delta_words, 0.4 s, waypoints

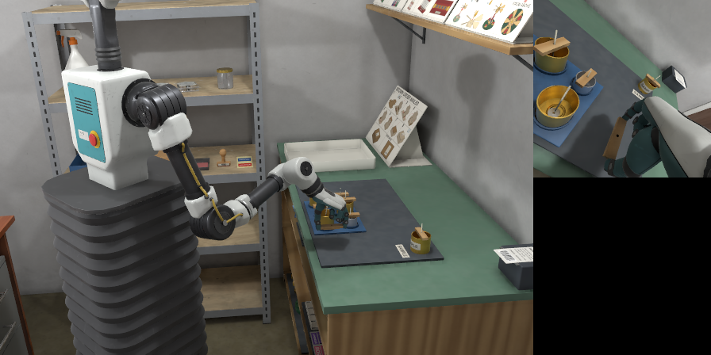R 177 771 1512, 0 100 0, 100 0 8, 45, tips 15 6 124, 15 87 125, 6 44 64, -10 42 58, -22 42 52. Base. Camera 850, -1 37 93, 100 3 0

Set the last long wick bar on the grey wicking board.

R down 40 near 3 tipaway 0 close 15t500508500i500493500m500500500r500500500l500500500 B500500500
